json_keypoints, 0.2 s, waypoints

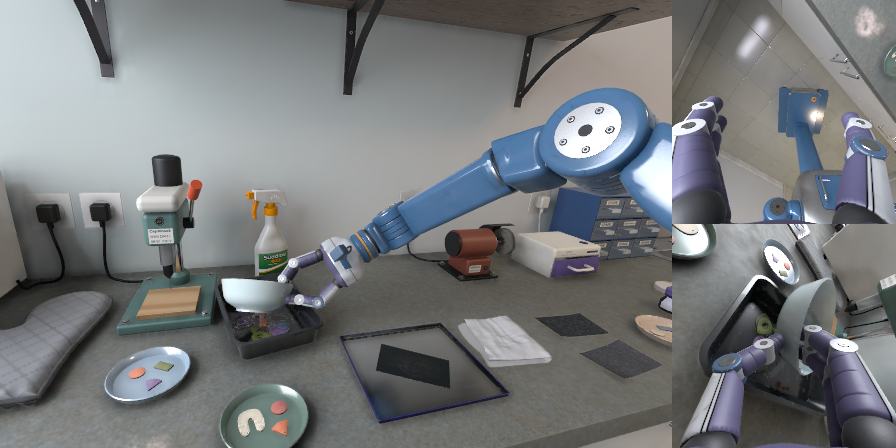R 726 -320 80, 56 63 -53, 73 -6 69, 0, tips 0 -7 144, 12 11 146, -12 9 146. L 548 225 310, 0 0 -100, 0 -100 0, 126, tips 0 75 145, 12 -74 147, -12 -74 147. Camera 364 84 380, 53 -80 -29, -82 -56 5
{"right": {"points": [658.7, -396.2, 143.8, 718.4, -319.5, 72.8, 732.9, -320.7, 86.5], "thumb": [0.0, -6.8, 143.6], "index": [11.5, 11.0, 146.2], "middle": [-11.5, 9.1, 145.7]}, "left": {"points": [548.4, 224.5, 429.9, 548.1, 151.5, 309.9, 548.0, 297.6, 309.9], "thumb": [0.0, 75.2, 145.4], "index": [11.5, -74.1, 146.5], "middle": [-11.5, -74.1, 146.5]}}

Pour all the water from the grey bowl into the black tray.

{"right": {"points": [662.0, -395.0, 136.7, 721.4, -311.5, 73.4, 736.6, -315.3, 85.9], "thumb": [0.0, 20.9, 125.7], "index": [11.5, -12.5, 133.9], "middle": [-11.5, -12.6, 134.5]}, "left": {"points": [547.8, 225.0, 430.9, 547.6, 152.0, 310.9, 547.6, 298.1, 310.9]}}
